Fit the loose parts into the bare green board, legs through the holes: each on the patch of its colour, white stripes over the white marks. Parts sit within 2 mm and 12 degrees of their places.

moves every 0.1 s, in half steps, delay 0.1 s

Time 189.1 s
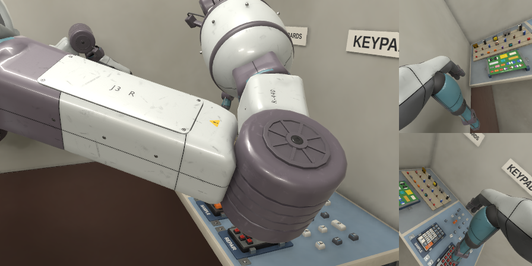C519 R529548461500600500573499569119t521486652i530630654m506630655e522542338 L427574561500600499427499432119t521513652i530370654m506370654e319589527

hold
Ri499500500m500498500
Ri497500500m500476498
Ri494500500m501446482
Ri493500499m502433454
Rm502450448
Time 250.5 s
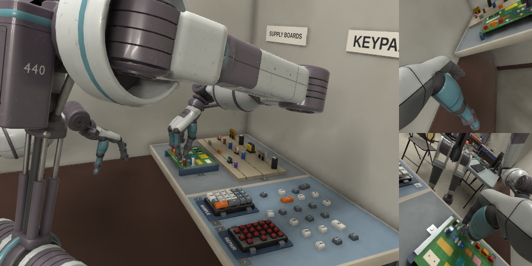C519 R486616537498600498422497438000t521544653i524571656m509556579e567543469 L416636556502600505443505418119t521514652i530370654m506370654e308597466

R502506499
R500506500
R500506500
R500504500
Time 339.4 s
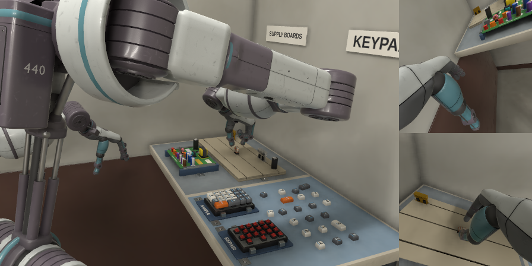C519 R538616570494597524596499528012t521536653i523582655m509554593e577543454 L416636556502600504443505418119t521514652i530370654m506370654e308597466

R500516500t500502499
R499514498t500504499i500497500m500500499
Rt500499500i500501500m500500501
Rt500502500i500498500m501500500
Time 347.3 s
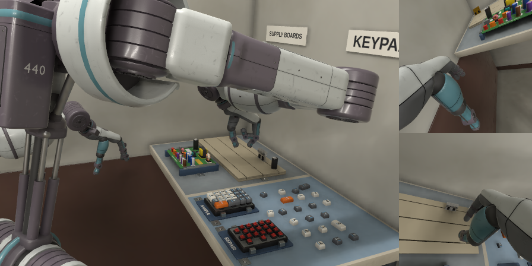C519 R543605539500599511600500502015t521533653i523583655m509554592e584540441 L416636556502600505443505418119t521514652i530370654m506370654e308597466

R607514492489522499500e510490478
R587520491490518501500e505498485
R559524494493510501500e503502492
R531528497496506498500
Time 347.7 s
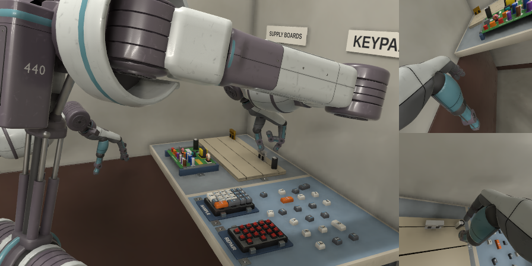C519 R564608537500600502599500487015t521533653i523583655m509554592e586538436 L416636556502600505443505418119t521514652i530370654m506370654e308596466

R511520498499502498500
hold
hold
R499502498
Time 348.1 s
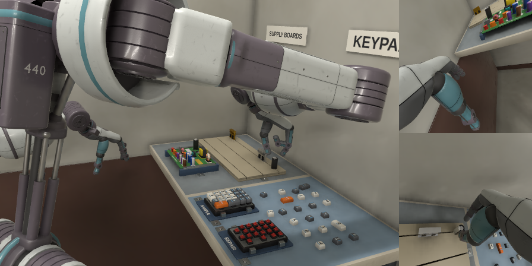C519 R569611536500600500599500485015t521533653i523583655m509554592e586539436 L416636556502600505443505418119t521514652i530370654m506370654e308597466

hold
R500506500
R498514501
R498520501499500498500
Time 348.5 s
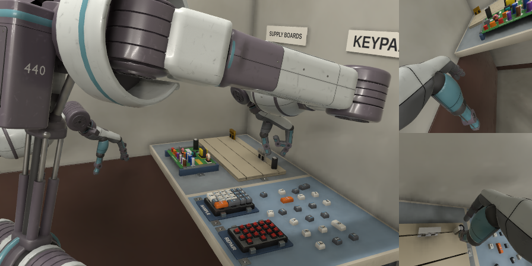C519 R569612536500600500599500485015t521533653i523583655m509554592e586539436 L416636556502600505443505418119t521514652i530370654m506370654e307597466

R501522502
R501518502
R500516500
hold
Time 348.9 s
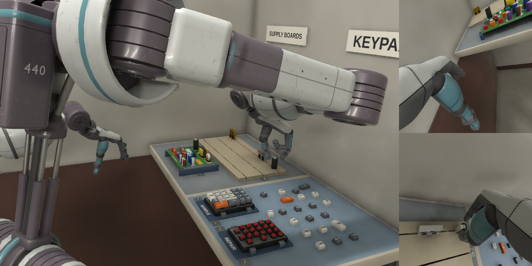C519 R569616536501600500599499485015t521533653i523583655m509554592e585541437 L416636556502600504443505418119t521514652i530370654m506370654e307597466

hold
R500502500
hold
hold
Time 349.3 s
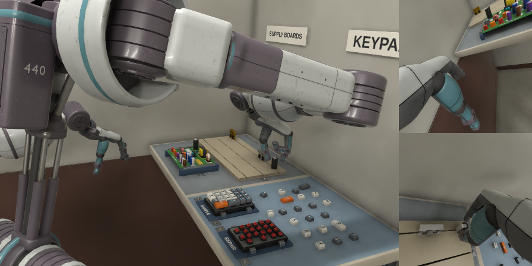C519 R569617536501600500599499485015t521533653i523583655m509554592e585541437 L416636556502600505443505418119t521514652i530370654m506370654e307597466

Rt500502500i500497500
Rt500505500i500494500
R500502500
Rt500504500i500494500
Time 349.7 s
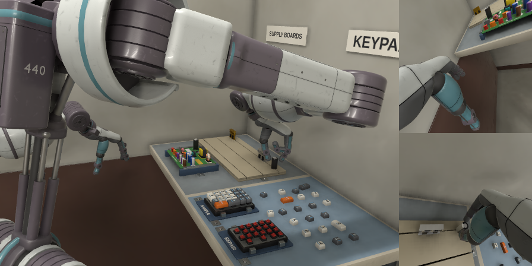C519 R569617536501600500599499485011t521536653i523580655m509554592e585542437 L416636556502600504443505418119t521514652i530370654m506370654e307597466

Rt500504500i501495500
hold
Rt500501500i500497499
Rt501504499i501494498m500500498
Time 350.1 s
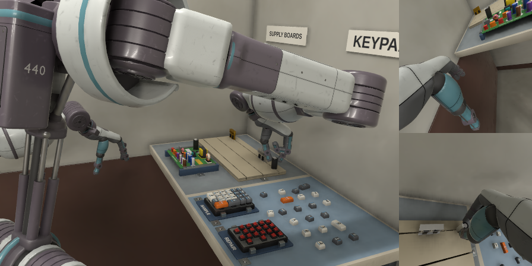C519 R569617536501600500599499485006t521538653i524576656m509554592e585542437 L416636556502600504443505418119t521514652i530370654m506370654e307597466

R500500500t501508498i501490497m500499496
R498488501500498500500t501509497
R496468501500494500500t501510497i502490497m500500496
R481452509500474500500m500500496e511466491
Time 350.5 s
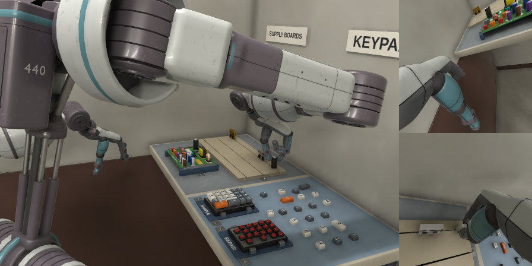C519 R568616536501600500599499486005t521539653i524575655m509553589e585542437 L416636556502600504443505418119t521514652i530370654m506370654e307597466

R456446519500442500500m500500496e517454483
R434450528500416500500m500500496e519452476
R425466530501402502500e519462467
R424476531501400502500t501509498m500500496e517466464
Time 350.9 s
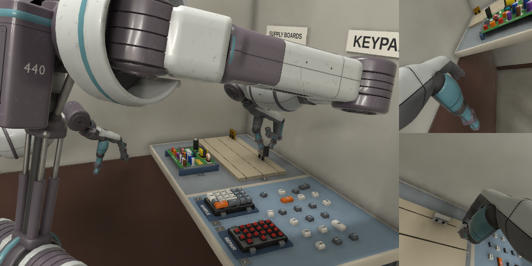C519 R559606540501600500596499527005t521539653i524575655m509554584e588534434 L416636556502600504443505418119t521514652i530370654m506370654e308597466

R425482533501398502500e515470466
R425484533501398502500e512474471
R424490531503398503500m500501498e512476477
R424492531503400503500e506476489
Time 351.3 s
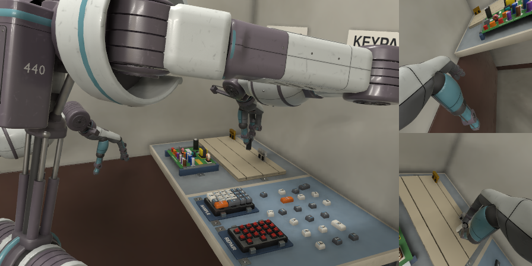C519 R544603547502600499556499583005t521539653i524574655m509554581e591528429 L416636556502600504443504418119t521514652i530370654m506370654e308596466

R425494533501400504500e504470505
R430496532501404504500m500501499e499468520
R437500531501412504500e495464534
R443500528501422504500e489454549
